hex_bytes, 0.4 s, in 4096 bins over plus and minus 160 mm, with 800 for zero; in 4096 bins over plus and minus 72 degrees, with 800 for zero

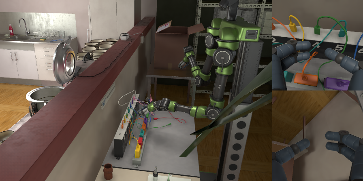R 460 760 2365, -33 91 25, -76 -10 -64, 29, tips 0 -23 130, 12 22 131, -12 22 131. L 23 903 1700, -89 46 3, 7 7 99, 26, tips 0 22 130, 12 -21 131, -12 -21 131. Base. Camera 1097, 0 39 92, 100 -1 0

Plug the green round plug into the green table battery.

95A97B8E17DE7EF8A7C668008008008008008008008008007D96357277E57F691ECB5800800800800800800800800800800800800
